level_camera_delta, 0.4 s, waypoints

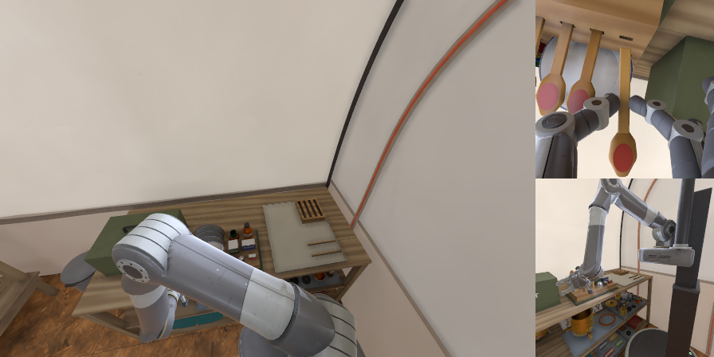R -365 819 381, -9 46 88, -97 16 -19, 8, tips 0 -18 175, 30 99 175, 0 14 177, -30 94 176. Base. Camera 960, 0 64 77, 100 0 0

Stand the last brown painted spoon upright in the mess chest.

R503507502501500500492t500508497i500500500m500484493 B500500500
